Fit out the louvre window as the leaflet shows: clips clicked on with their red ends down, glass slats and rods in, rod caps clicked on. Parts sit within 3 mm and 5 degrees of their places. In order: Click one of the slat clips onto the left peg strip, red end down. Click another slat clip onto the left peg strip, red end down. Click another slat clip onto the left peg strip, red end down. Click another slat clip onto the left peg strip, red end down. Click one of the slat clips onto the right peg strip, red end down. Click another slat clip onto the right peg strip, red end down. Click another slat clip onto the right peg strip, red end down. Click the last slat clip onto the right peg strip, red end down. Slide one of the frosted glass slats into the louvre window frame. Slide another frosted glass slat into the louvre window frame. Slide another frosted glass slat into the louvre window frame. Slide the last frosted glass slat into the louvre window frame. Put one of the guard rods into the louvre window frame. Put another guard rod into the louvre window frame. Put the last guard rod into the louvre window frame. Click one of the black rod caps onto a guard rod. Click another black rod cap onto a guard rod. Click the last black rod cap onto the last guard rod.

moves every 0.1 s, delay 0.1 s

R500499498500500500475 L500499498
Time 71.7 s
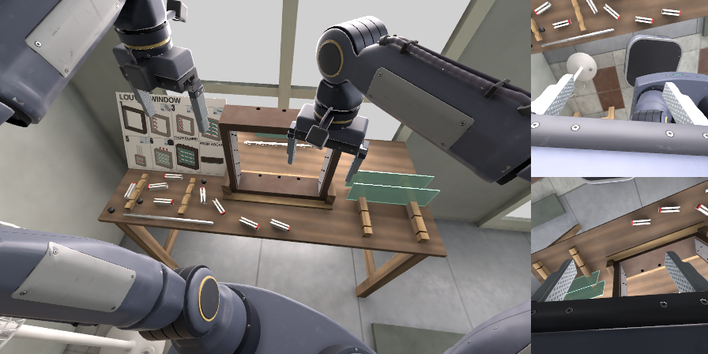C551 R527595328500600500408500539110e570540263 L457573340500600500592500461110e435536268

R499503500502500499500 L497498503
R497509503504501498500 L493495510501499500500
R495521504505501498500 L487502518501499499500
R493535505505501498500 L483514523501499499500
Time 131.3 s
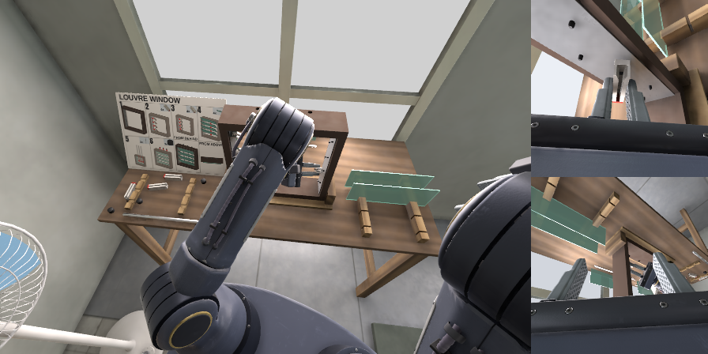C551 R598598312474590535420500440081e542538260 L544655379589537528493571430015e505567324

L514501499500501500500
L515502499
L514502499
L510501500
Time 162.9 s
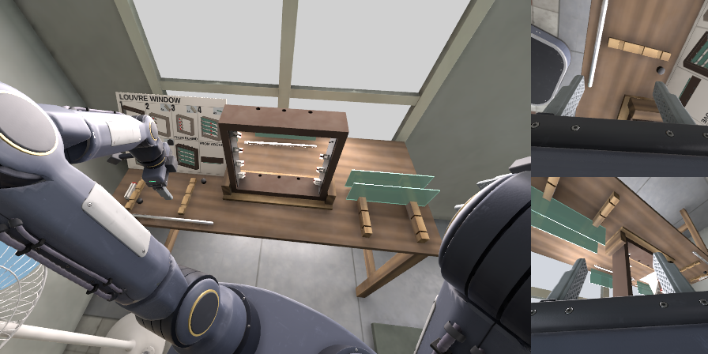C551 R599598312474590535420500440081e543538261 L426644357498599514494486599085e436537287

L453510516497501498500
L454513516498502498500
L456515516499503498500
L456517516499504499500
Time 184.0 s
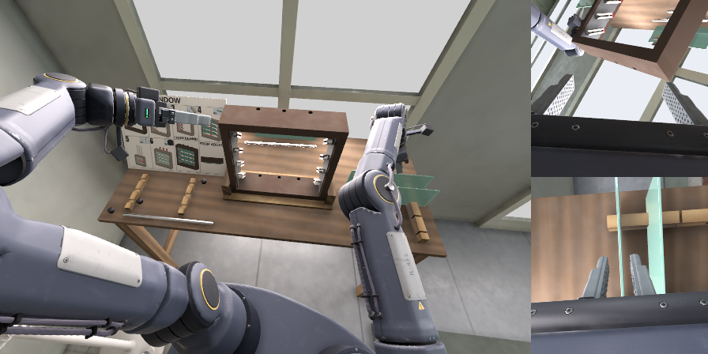C551 R614656381547588495491499400026e551601314 L459585360578548540440540569110e439535265

L480490505502501508500
L490495503501501505500
L497498500
L500499498501500500500
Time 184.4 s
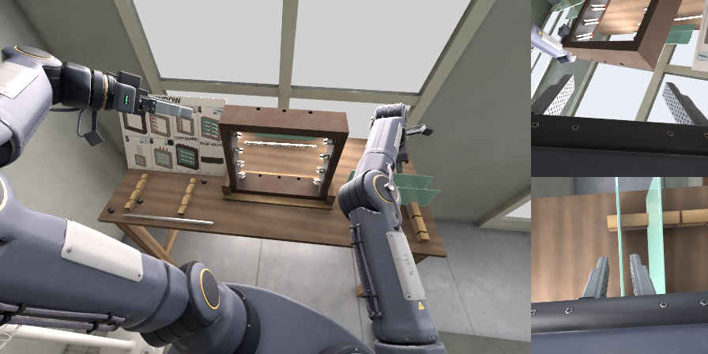C551 R614656381547588495491500400026e551601314 L451582362574555540437532571110e439535267

L501499498
hold
L501499499
hold
hold
L501499498
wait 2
R497509498501501500500 L501499499
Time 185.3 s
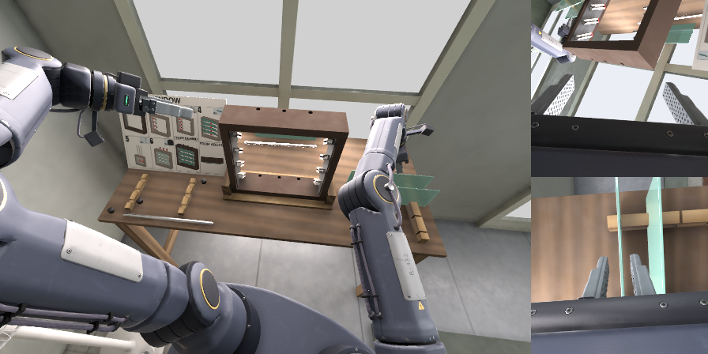C551 R614656381547588496491500400026e551601314 L452582362574554540438532571110e439535267

R494519498501503500500
R497522498
R503520499
R504516498
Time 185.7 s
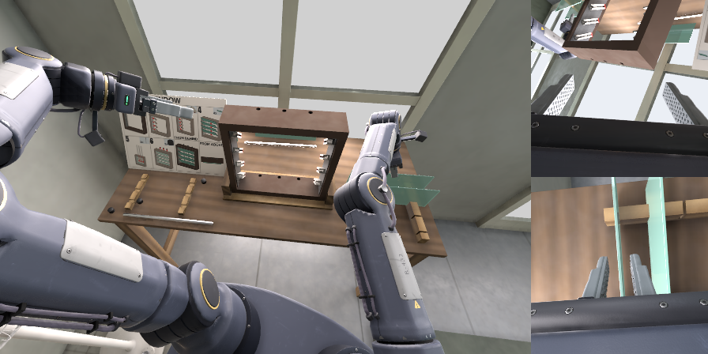C551 R613663381547588495489500401026e549604314 L452582362574554540438532571110e439535267

R503510498
R501504499
hold
hold
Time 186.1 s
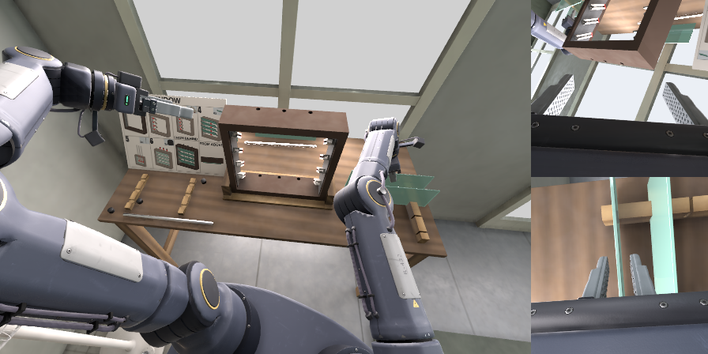C551 R614668381547588495489500401026e550607315 L452582362574554540438532571110e439535267

R501499499500500500474
hold
hold
hold
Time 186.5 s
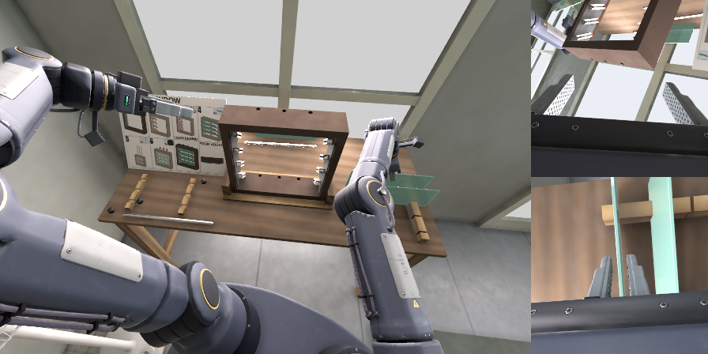C551 R614668381547588495489500401010e550607315 L452582362574554540438532571110e439535267

hold
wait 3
R500496498
R500492498
R500486499
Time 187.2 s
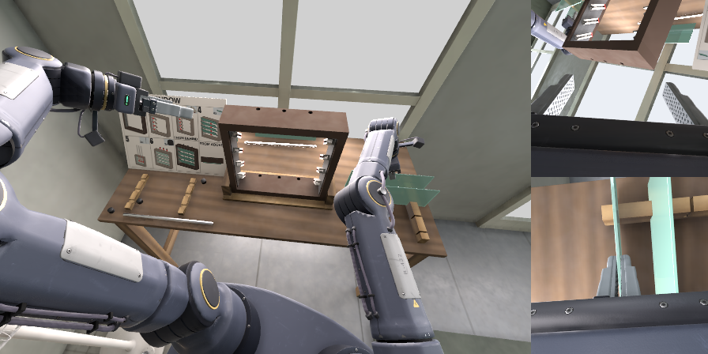C551 R614668381547588495489500401004e550607315 L452582362574554540438532571110e439535267

R500483499
R500480499
R500479498
R501469495499499501500
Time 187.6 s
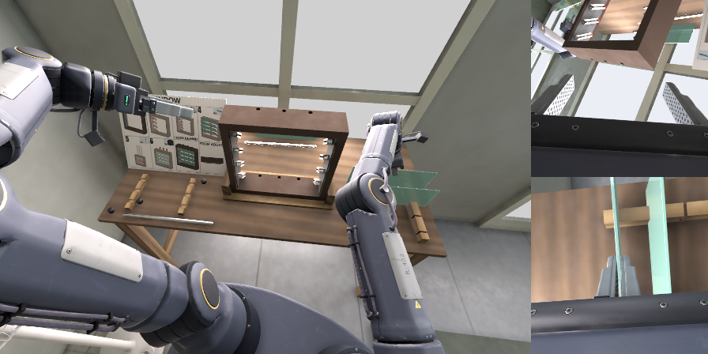C551 R614662381547588495489500401004e550604314 L452582362574554540438532571110e439535267

R502458490498497502500
R502455482496494504500
R500457474493490506500
R499463470493487507500
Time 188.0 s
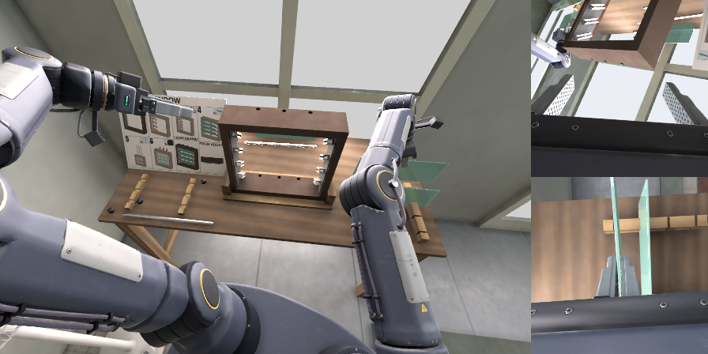C551 R614646377544590494494496400004e549594312 L452582362574554540438532571110e439535267

R497472471493486507500
R494478471494484507500
R493483473495484507500
R492486475495484506500
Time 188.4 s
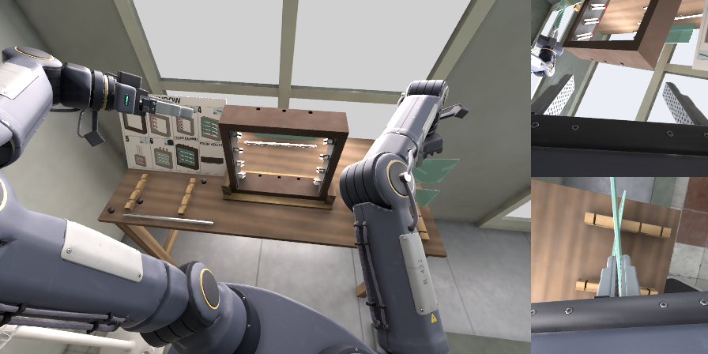C551 R613633364535593494517487402004e544579306 L452582362574554540438532571110e439535267

R491488477496483505500e487482487
R490489479497483505500e487483486
R490490480498483505500
R488492481498483505500
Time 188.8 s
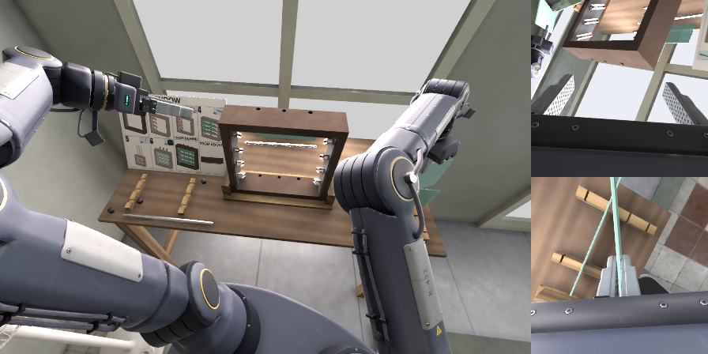C551 R609628355529596496543484411004e538570299 L452582362574554540438532571110e439535267

R487493482498483504500
R487494483499483504500
R487495483500482504500
R486495484500482504500e491487484
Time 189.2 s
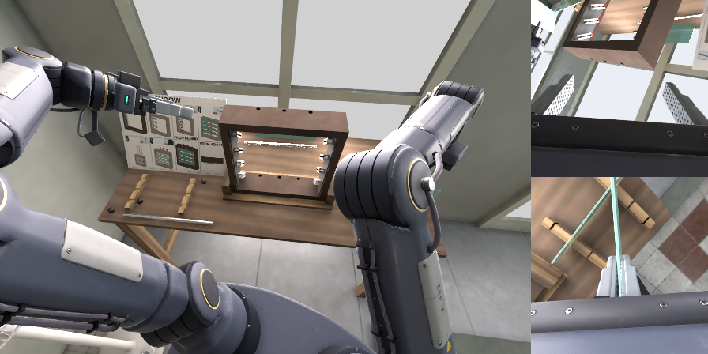C551 R603625347522597501566486426004e535560291 L452582362574554540438532571110e439535267

R485495485500482504500e490491487
R485497486500482503500e494488484
R485497486500482503500
R484497486501483503500
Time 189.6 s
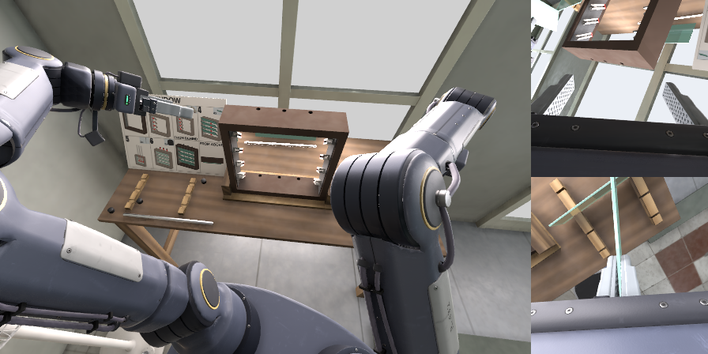C551 R596624341516598507585490448004e531554283 L452582362574554540438532571110e439535267

R484497487502483503500
R483498488502482502500
R482499489502482502500
R481499489502482502500e500489480
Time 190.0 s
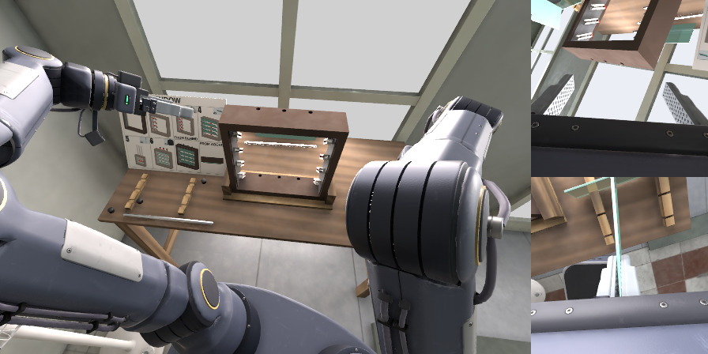C551 R589624336509599513596494472004e531547273 L452582362574554540438532571110e439535268

R481499490502482502500e495493484
R481499491503483502500e496493484
R480500492504483502500e501491480
R479501493504482502500
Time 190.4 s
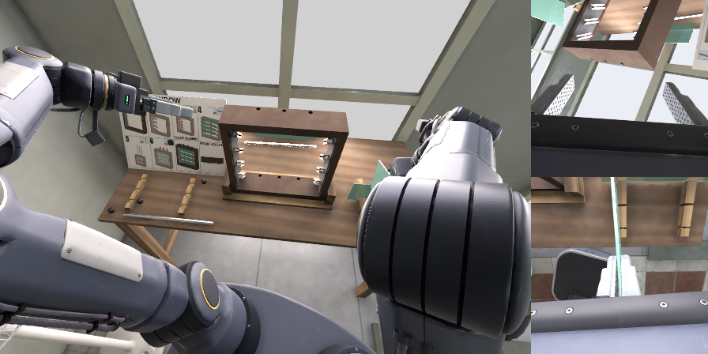C551 R582624333503598518600497496004e530543265 L452582362574554540438532571110e439535268

R479501494504482501500
R479501494505483500500
R478502495506483501500
R476502497506483501500
